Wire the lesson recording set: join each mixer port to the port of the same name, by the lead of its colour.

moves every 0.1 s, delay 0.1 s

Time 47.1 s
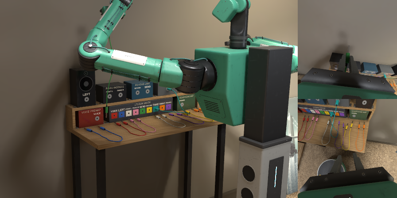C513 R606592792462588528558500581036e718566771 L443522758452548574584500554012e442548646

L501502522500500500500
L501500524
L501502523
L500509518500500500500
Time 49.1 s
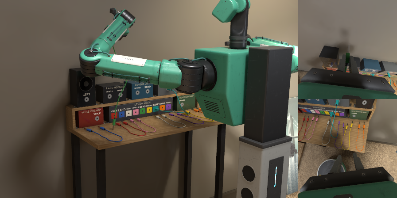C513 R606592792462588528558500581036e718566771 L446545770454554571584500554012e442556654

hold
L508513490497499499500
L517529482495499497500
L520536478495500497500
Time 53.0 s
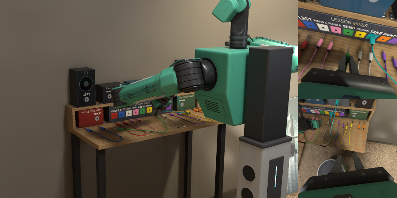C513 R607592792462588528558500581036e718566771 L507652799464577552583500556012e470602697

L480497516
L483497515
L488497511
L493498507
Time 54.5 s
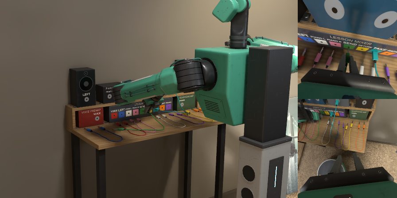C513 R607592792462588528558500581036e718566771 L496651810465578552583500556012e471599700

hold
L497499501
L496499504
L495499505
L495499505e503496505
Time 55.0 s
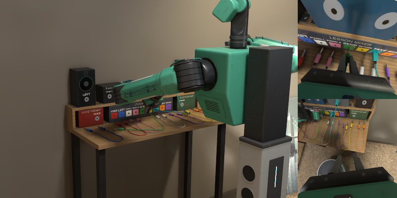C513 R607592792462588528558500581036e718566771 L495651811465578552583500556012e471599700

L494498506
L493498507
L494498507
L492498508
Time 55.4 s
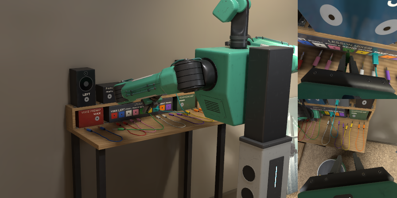C513 R607592792462588528558500581036e718566771 L494651812465578551583500556012e472598702

L491498510
L491498511
L492498508
hold
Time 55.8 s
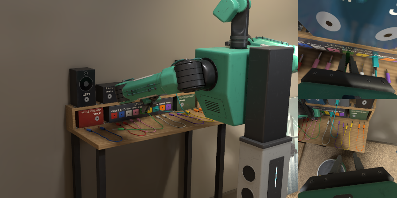C513 R607592792462588528558500581036e718566771 L493651815465579551583500556012e474598703

hold
L497498501
L499498498
L500498497
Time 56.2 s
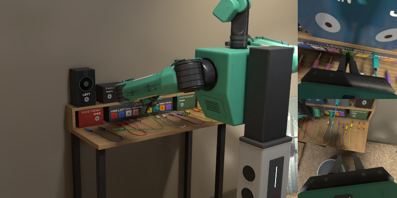C513 R607592793462588528558500581036e718566771 L493652815465578551583500556012e473598703

hold
hold
L500498498500500500522
hold
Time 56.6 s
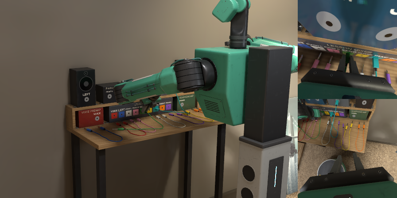C513 R607592793462588528558500581036e718566771 L493652815465578552583500556012e473598702

hold
hold
L503492495
L508481487
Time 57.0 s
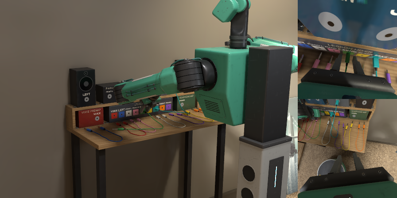C513 R607592792462588528558500581036e718566771 L493651814465578552583500556034e473598702

L506475475501496500500e488491492
L497476463501490501500e484491487
L485484456500484501500e484497483
L474493454500478500500e485502481
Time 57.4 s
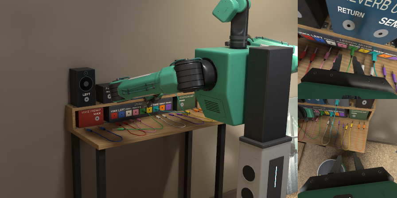C513 R607592792462588528558500581036e718566771 L493641802459577549577500564034e467595698

L469500453500476500500e486504480
L468502452499475501500e487505479
L468501452499475501500e488506479
L468500451500475501500e488506478
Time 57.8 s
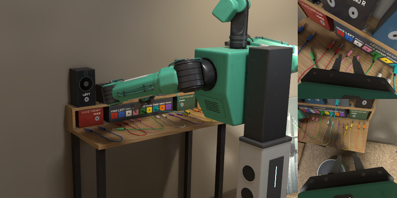C513 R607592792462588528558500581036e718566771 L480641782445577531550500587034e461596689

L469501451500475501500e489506478
L470502452500475500500e490506477
L473501456500478500500e491505478
L477501462500481501500e492504481
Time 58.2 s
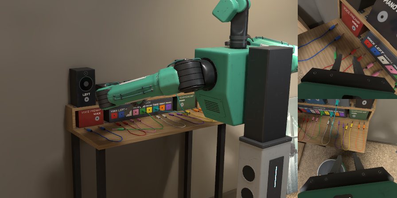C513 R607592792462588528558500581036e718566771 L467641762437577510515500599034e455599678

L484501474500487501500
L493501488499494500500
hold
L500501499
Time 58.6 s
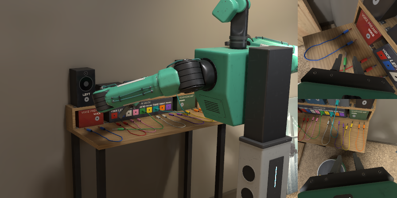C513 R607592792462588528558500581036e718566771 L461642753436577499499500600034e453600672

hold
hold
L500499499
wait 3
L502510498500499500500
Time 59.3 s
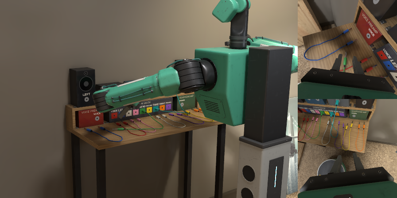C513 R607592792462588528558500581036e718566771 L462642753436576499499500600034e453600672

L503521497500498500500
L503528497501498500500
L503529498501498500500
L502525498
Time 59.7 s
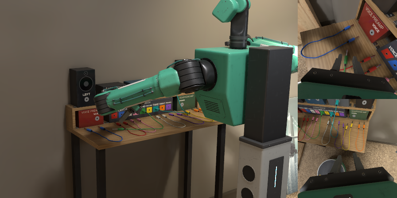C513 R607592792462588528558500581036e718566771 L463650753436577498497500600034e454604672

L501518499e503505502
L500510499
L500503499
L500500499
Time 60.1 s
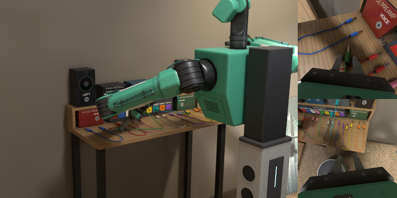C513 R607592792462588528558500581036e718566771 L463659753436576497496500600034e456608672

L500500499
hold
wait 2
L500499498500500500466
hold
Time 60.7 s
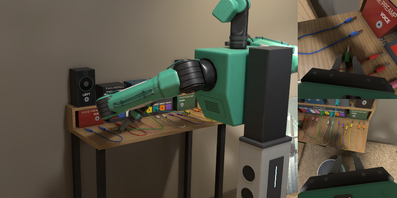C513 R607592792462588528558500581036e718566771 L463659753436577498496500600034e456608672

hold
hold
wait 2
L506494499
L517486500
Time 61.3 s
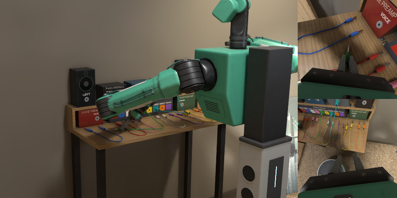C513 R607592792462588528558500581036e718566771 L463659752436576498496500600012e456608672

L526474502e504493515
L527462503500502500500e500476520
L528459510500507500500e497460525
L530466522500515500500e499451530
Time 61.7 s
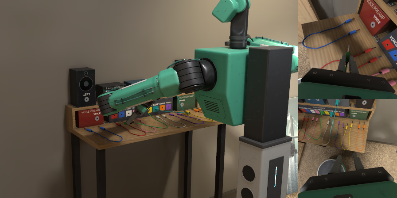C513 R607592792462588528558500581036e718566771 L473649754436576499498500600012e457603678

L533472531500521500500e504450532
L534476536500524500500e509464528
L533480538500524500500e512478524
L530482540500524500500e513483522
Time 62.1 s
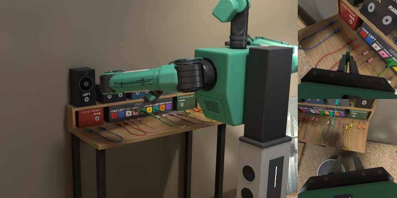C513 R607592793462588528558500581036e718566771 L487636767437576517526500597012e458584690

L528482543500524500500
L527482545500523500500
L525483546501523499500
L523484546501523499500
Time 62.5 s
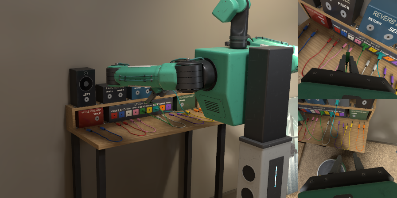C513 R607592792462588528558500581036e718566771 L500629786447576537558501581012e464577700

L521485542501520500500
L517488534501516500500
L510492522501511500500
L503496510500505500500
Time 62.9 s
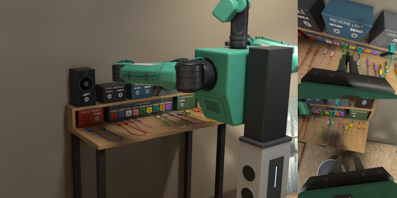C513 R607592793462588528558500581036e718566771 L510623805460576552580501560012e470575706

hold
L499499499
L499499499
hold
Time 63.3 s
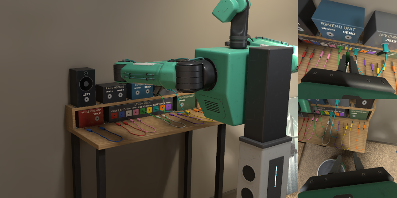C513 R607592792462588528558500581036e718566771 L510622808463576553582501557012e471575707

hold
hold
hold
hold
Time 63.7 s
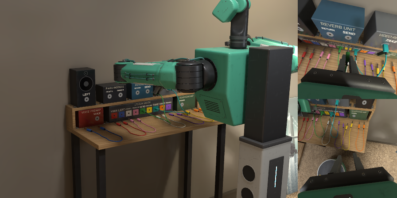C513 R607592792462588528558500581036e718566771 L510622808463576553582501557012e471575707

L491499504501501499500
L484500509
L485500510
L491499508501501500500
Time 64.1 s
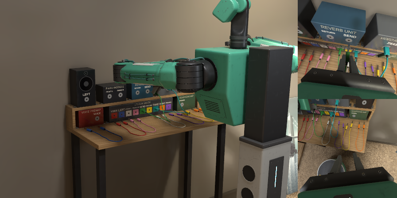C513 R607592792462588528558500581036e718566771 L507622810464576554583500556012e471575707

L495498506
L496499504
L498499502
hold
